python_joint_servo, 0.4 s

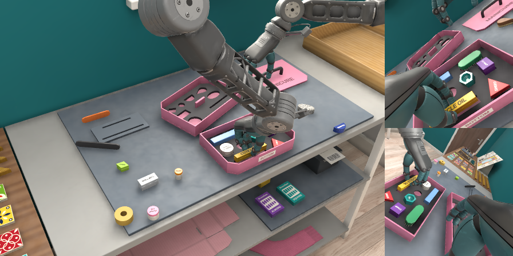R joints -21 10 -59 111 8 -62 -38, 99 132 887, 0 0 -100, -2 100 0, 73, tips 15 3 124, 24 91 126, 6 91 125, -10 40 66. L joints -46 61 -68 106 -76 -63 131, -78 285 807, -4 -1 -100, -100 0 4, 10, tips 15 -35 124, 23 -60 125, 7 -60 125, -10 -42 56. Torso joints 533. Base. Camera -688 843 1560, 66 -40 -64, -52 -86 0
right.servo_j([-0.368, 0.169, -1.037, 1.944, 0.146, -1.075, -0.658])
right.gripper.move(0.073)
right.move_thumb(0.015, 0.003, 0.124)
right.move_index(0.024, 0.091, 0.126)
right.move_middle(0.006, 0.091, 0.125)
right.move_ring(-0.010, 0.040, 0.066)
left.servo_j([-0.801, 1.058, -1.195, 1.847, -1.334, -1.096, 2.285])
left.gripper.move(0.010)
left.move_thumb(0.015, -0.035, 0.124)
left.move_index(0.023, -0.060, 0.125)
left.move_middle(0.007, -0.060, 0.125)
left.move_ring(-0.010, -0.042, 0.056)
torso.move(0.533)
base.move(0.000, 0.000, 0.000)

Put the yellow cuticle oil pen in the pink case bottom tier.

right.move_ring(-0.010, 0.041, 0.066)
left.servo_j([-0.799, 1.054, -1.194, 1.841, -1.332, -1.092, 2.284])
left.gripper.move(0.000)
left.move_thumb(0.016, -0.046, 0.120)
left.move_index(0.022, -0.054, 0.123)
left.move_middle(0.006, -0.054, 0.122)
